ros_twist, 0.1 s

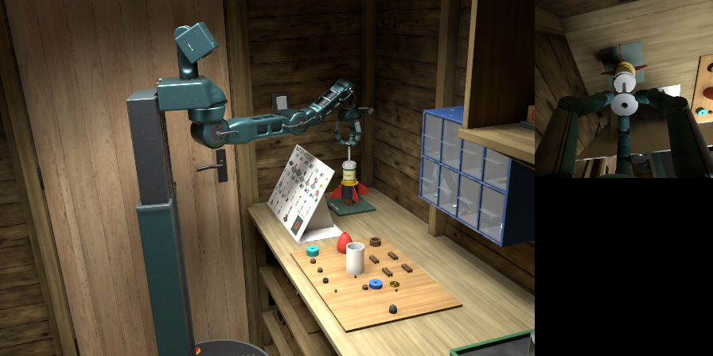R 637 336 1095, 0 0 -100, -50 -86 0, 37, tips 0 -26 152, 23 13 152, -24 14 152. Base. Camera 139 -1608 1627, 7 94 -32, 99 -9 -5

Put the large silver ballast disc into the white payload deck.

twist: {linear: {x: -0.006, y: -0.002, z: -0.051}, angular: {x: 0.04, y: 0.04, z: 0.04}}
gripper: {position: 0.022}
thumb: {thumb_x: 0.000, thumb_y: 0.000, thumb_z: 0.000}
index: {index_x: 0.000, index_y: 0.000, index_z: 0.000}
middle: {middle_x: 0.000, middle_y: 0.000, middle_z: 0.000}
cmd_vel: {linear: {x: 0.000, y: 0.000}, angular: {z: 0.00}}
